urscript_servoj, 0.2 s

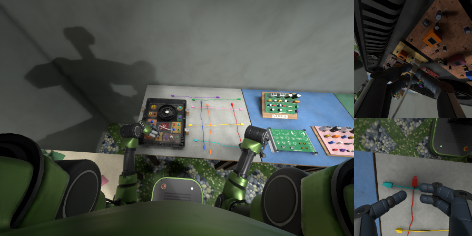R joints 23 -11 125 -32 -89 -132, 364 -409 49, 0 0 -100, -20 98 0, 22, tips 0 -20 129, 12 19 131, -12 19 131. L joints 6 -17 124 14 -66 -139, 442 147 49, 16 -61 -78, 85 49 -21, 0, tips 0 11 146, 12 -9 143, -12 3 137. Torso joints 601. Base. Camera 100 4 792, 52 3 -85, 6 -100 0
servoj([0.4095, -0.1889, 2.1793, -0.5602, -1.5471, -2.2972]) # right
rq_move(210) # right
set_thumb([0.000, -0.020, 0.129]) # right
set_index([0.012, 0.019, 0.131]) # right
set_middle([-0.012, 0.019, 0.131]) # right
servoj([0.1051, -0.2945, 2.1599, 0.2445, -1.1462, -2.4347]) # left
rq_move(255) # left
set_thumb([0.000, 0.011, 0.146]) # left
set_index([0.012, -0.009, 0.143]) # left
set_middle([-0.012, 0.003, 0.137]) # left
set_torso([0.601])
set_base([0.000, 0.000, 0.0000])

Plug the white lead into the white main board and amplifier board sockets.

servoj([0.4102, -0.1896, 2.1795, -0.5597, -1.5462, -2.2974]) # right
set_thumb([0.000, -0.020, 0.130]) # right
set_index([0.012, 0.020, 0.131]) # right
servoj([0.1036, -0.2940, 2.1682, 0.2421, -1.1552, -2.4300]) # left
set_thumb([0.000, -0.009, 0.137]) # left
set_index([0.012, 0.015, 0.130]) # left
set_middle([-0.012, 0.006, 0.135]) # left
set_base([0.000, 0.000, 0.0002])
